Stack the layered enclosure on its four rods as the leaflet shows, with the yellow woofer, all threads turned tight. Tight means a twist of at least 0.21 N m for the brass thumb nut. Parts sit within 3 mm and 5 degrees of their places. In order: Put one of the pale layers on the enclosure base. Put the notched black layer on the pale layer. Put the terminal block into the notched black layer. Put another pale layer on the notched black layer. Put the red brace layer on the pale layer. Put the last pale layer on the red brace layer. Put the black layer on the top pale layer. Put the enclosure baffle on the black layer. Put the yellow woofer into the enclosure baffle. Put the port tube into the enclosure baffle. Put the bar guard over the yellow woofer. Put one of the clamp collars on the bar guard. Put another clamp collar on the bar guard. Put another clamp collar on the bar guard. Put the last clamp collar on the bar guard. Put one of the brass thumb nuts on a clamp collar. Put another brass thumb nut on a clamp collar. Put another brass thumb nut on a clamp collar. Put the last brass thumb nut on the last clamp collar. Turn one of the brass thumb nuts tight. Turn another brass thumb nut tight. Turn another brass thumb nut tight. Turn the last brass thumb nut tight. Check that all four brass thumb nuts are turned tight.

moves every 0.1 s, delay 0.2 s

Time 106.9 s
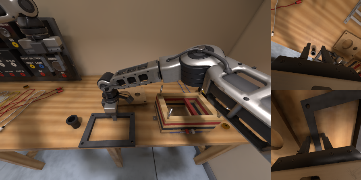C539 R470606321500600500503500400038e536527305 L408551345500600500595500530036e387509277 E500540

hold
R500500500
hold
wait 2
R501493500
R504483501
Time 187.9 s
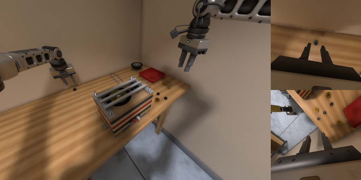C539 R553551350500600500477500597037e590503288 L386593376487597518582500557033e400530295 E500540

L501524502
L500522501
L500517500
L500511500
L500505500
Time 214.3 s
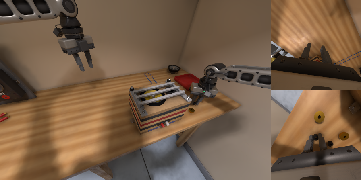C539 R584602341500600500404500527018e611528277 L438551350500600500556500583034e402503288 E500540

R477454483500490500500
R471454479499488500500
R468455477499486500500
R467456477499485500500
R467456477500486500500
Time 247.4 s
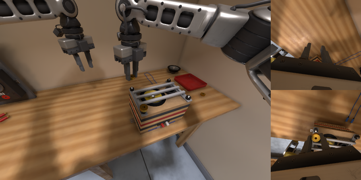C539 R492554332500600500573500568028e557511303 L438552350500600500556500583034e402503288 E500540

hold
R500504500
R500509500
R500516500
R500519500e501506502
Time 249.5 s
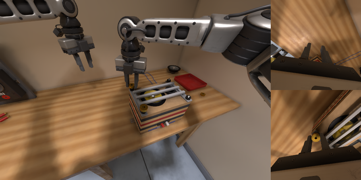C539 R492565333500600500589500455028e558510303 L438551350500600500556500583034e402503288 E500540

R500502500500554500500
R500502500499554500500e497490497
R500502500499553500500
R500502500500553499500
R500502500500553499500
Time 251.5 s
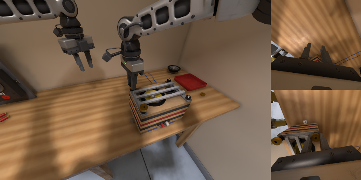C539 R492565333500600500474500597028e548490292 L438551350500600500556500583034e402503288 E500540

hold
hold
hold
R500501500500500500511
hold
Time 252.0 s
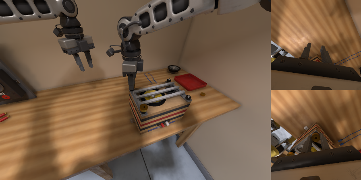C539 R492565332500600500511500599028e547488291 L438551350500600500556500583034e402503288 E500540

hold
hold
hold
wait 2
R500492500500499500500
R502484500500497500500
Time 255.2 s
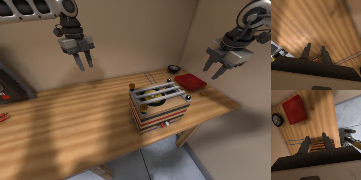C539 R582552339514595529545520413043e614508263 L438551350500600500556500583034e402503288 E500540

R534499503497461485500
R525499502498471488500
R516499501499482492500
R508500501499491496500
hold
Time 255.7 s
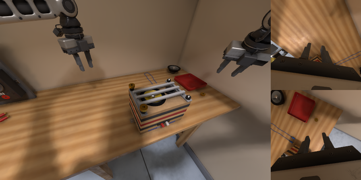C539 R598552340516593534589501454043e619513257 L438551350500600500556500583034e402503288 E500540

hold
hold
hold
B500500502
B500500507
B500500512
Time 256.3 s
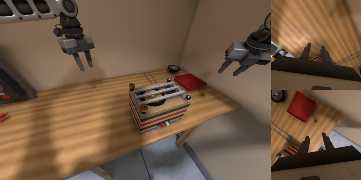C539 R598552340516593534590500456043e619513257 L438551350500600500556500583034e402503288 E500540

B500500517
B500500522
R499500500 L499500500 B500500527
B500500532
B500500537
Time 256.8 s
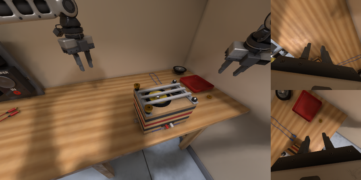C539 R598552340516593534590500456043e619513257 L438551350500600500556500583034e402503288 E500540

B500500541
B500500545
R499500501 B500500550
L499500499 B500500554
B500500557
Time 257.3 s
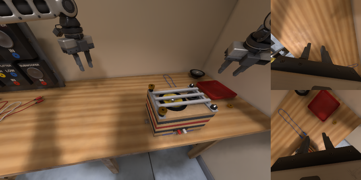C539 R598552341516593533590500456043e618513257 L438551350500600500556500583034e401503288 E500540

B500500561
B500500565
B500500568
B500500570
B500500573
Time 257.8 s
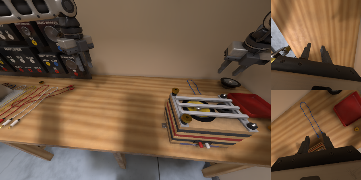C539 R598552341516593533590500456043e618513257 L438551349500600500556500583034e401503287 E500540

B500500576
B500500578
B500500580
B500500582
B500500583
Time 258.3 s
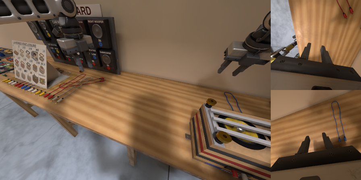C539 R598552341516593533590500456043e618513257 L438551349500600500556500583034e401503287 E500540

R499499500 L499500500 B500500584
B500500585
B500500585
R500500500 B500500585
B500500585
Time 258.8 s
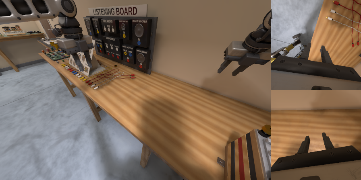C539 R598552341516593533590500456043e618512258 L438551349500600500556500583034e401503287 E500540

B500500585
B500500585
B500500584
B500500582
B500500580
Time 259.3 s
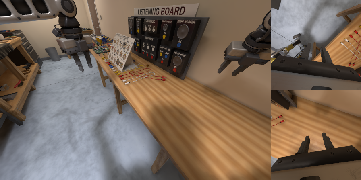C539 R598552341516593533590500456043e618512258 L438551349500600500556500583034e401503287 E500540

B500500578
B500500576
B500500574
B500500571
L501500500 B500500568
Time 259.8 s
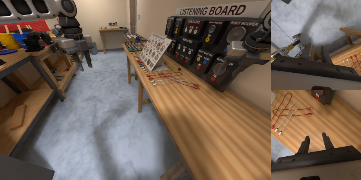C539 R598552341516593533590500456043e618512258 L438551349500600500556500583034e401503287 E500540

R501500500 B500500565
B500500562
B500500558
R500500499 B500500554
B500500550
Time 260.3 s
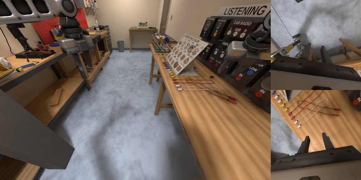C539 R598552341516593533590500456043e618512258 L438551349500600500556500583034e401503288 E500540

B500500546
B500500542
R501500500 B500500537
L501500500 B500500532
B500500528
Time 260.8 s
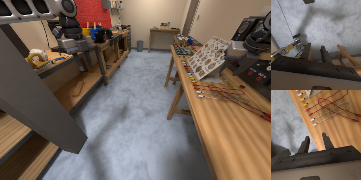C539 R598552341516593533590500456043e619513257 L438551349500600500556500583034e401503288 E500540

B500500523
R500500499 B500500518
R501500499 L501500501 B500500513
B500500508
hold
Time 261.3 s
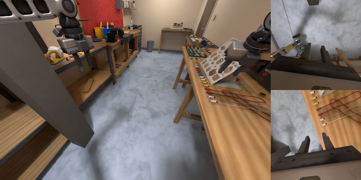C539 R598552340516593534590500456043e619513257 L438551350500600500556500583034e402503288 E500540

B505500496
B514500487
B524500477
R501502502 L501501502 B533499468
R501501500 B541498459
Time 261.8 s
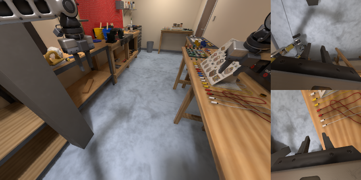C539 R598552340516593534590500456043e619513257 L438551350500600500556500583034e402503288 E500540

B549498452
B555497446
L501501502 B560497441
R501501500 B564496437
B567496435
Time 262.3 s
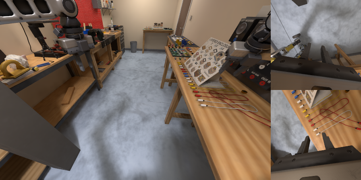C539 R599552340516593534590500456043e619513257 L439551350500600500556500583034e402503288 E500540

B568496434
B567496434
B564496436
B561496439
B557497444
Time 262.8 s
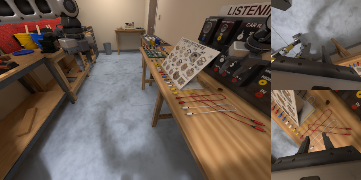C539 R599552340516593534590500456043e619513256 L439551350500600500556500583034e402503288 E500540

B552498450
B544498456
L499499499 B536498464
R500499499 B528499473
R499499500 L499499498 B519500482
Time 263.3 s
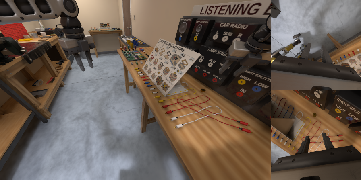C539 R599552340516593533590500456043e619513256 L439551350500600500556500583034e402503288 E500540

B508500491
R499499499 L499499498
hold
hold
hold
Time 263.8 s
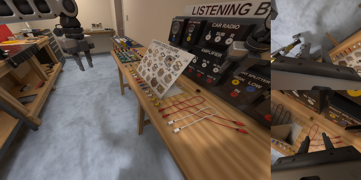C539 R598552340516593534590500456043e619513257 L438551349500600500556500583034e402503288 E500540

hold
L500500500
hold
hold
hold
R501505505500502500500
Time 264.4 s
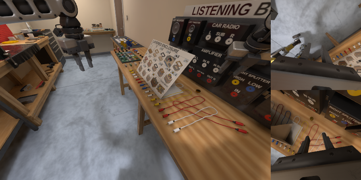C539 R598552340516593534590500456043e619513257 L438551350500600500556500583034e402503288 E500540

R503513512500504500500
R506524523500508500500
R508533532500511500500
R509539538500513500500
R510541540500513500500
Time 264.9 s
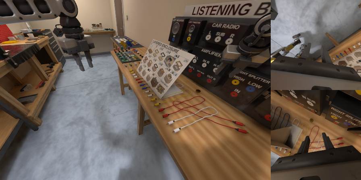C539 R600560348519593532586500448043e615513265 L438551350500600500556500583034e402503288 E500540

R510542537500513500500
R509540533501511500500
R506537525501508500500
R504532517501506500500e484512520
R502523509
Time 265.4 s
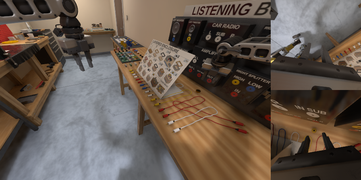C539 R605580365525593526573500432043e605517281 L438551350500600500556500583034e402503288 E500540

R500513503
R500506500
hold
hold
R500504500
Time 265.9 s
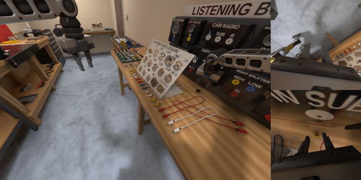C539 R606591370527593526569500428043e601522287 L438551350500600500556500583034e402503288 E500540

R500510500500499500500
R500517500
R499522500500498499500
R499523500
R500522500
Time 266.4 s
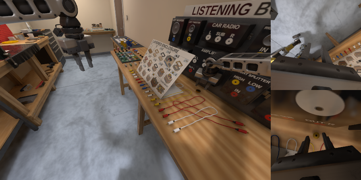C539 R606597370527593526571500429043e601525288 L438551350500600500556500583034e402503288 E500540

R500517500
R500511500
R500505500
hold
hold
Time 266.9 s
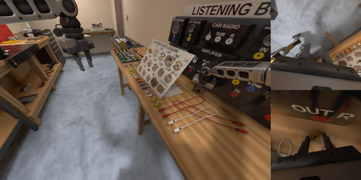C539 R606605370527593526571500429043e600528289 L438551350500600500556500583034e402503288 E500540

R500500500500500501460
R500500500500500501460
R500500500500500500460
hold
hold
hold
